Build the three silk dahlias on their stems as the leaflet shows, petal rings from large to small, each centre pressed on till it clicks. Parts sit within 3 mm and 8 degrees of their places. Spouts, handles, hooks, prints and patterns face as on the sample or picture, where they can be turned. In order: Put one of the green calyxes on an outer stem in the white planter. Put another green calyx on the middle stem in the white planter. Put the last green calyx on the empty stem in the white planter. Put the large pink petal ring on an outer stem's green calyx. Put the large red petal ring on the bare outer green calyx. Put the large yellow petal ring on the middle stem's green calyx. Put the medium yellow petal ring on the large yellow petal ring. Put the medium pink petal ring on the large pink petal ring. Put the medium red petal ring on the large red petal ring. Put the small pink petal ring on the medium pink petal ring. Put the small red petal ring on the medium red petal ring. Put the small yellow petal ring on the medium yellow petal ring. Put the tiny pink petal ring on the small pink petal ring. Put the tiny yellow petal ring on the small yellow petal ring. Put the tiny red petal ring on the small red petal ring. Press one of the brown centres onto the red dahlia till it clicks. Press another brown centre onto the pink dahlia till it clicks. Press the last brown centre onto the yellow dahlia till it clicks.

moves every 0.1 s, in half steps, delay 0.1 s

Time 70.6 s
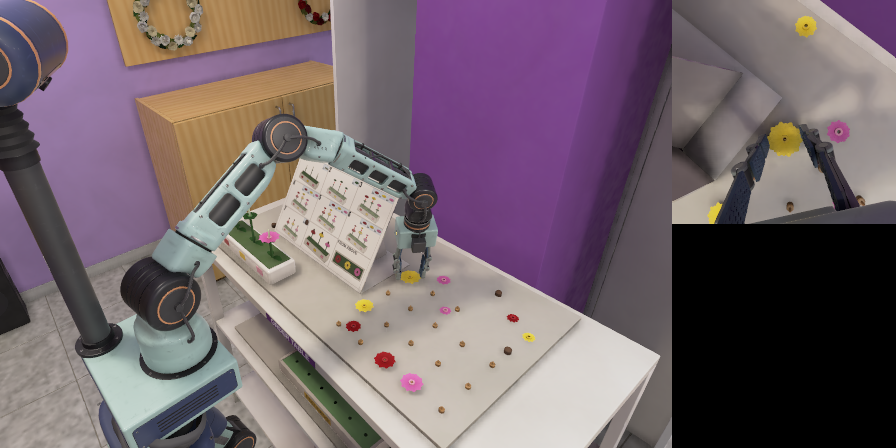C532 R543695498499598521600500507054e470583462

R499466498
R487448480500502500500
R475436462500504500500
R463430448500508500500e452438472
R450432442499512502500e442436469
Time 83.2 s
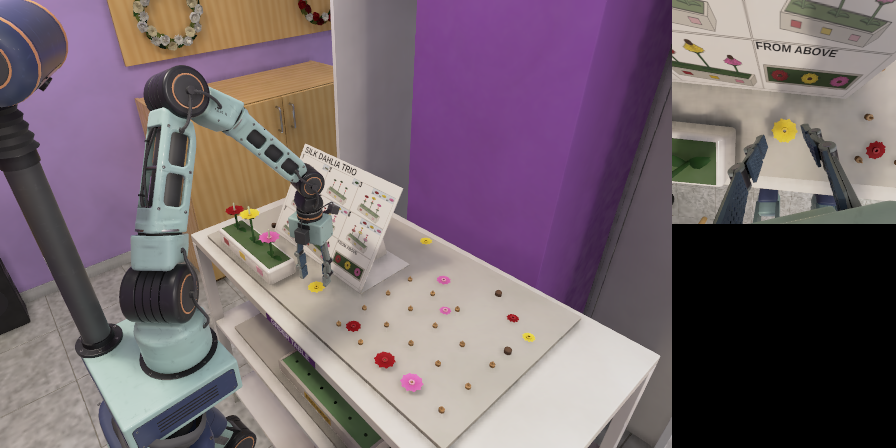C532 R479691492500600500587500451060e426558458

R502522501e501514519
R502532501e504518524
R500528500e508512517
R501516498
R500506500
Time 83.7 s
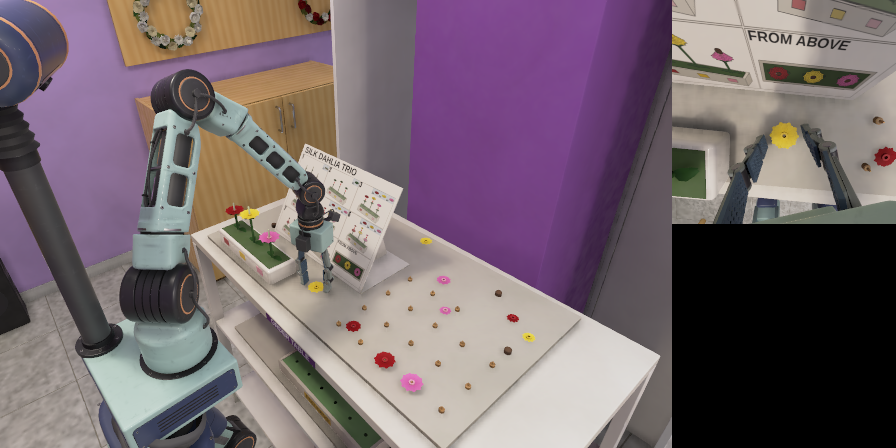C532 R479697492500600500587500451060e427561462

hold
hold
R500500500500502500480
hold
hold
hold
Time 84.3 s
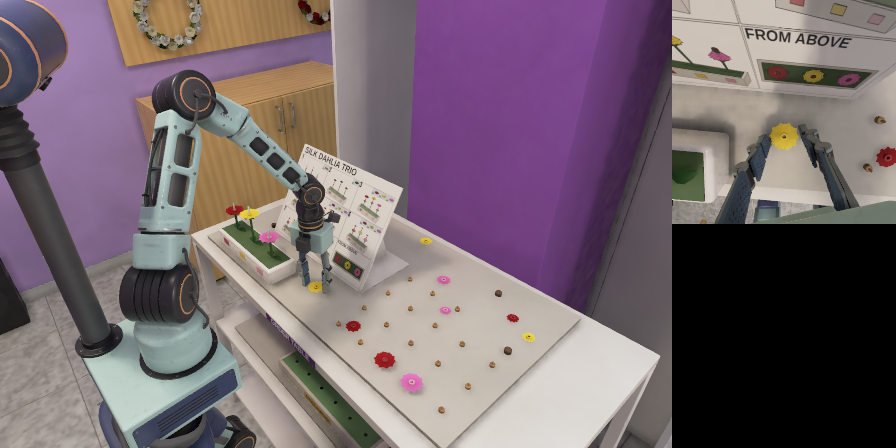C532 R479697492500600500587500450053e428561463

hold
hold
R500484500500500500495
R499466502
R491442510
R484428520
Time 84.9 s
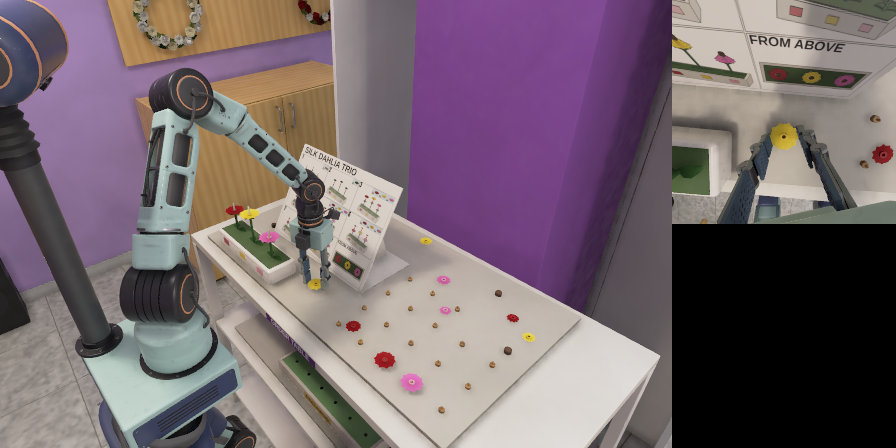C532 R479693492500600500587500450044e427560461

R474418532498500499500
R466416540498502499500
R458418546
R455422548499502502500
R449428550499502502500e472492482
